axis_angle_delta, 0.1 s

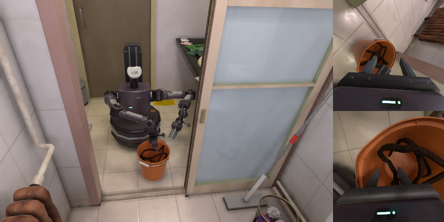R 465 175 235, -1 21 -98, 100 -8 -3, 52. L 535 287 415, 48 -49 -73, 51 -52 69, 66. Camera 1818 22 1556, -82 13 -56, 13 99 4

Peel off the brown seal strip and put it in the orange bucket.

right position: -0.1 0.0 0.3; rotation: 0.30 0.93 -0.22 3.4; gripper: 5.6
left rotation: 0.76 -0.65 0.05 0.1
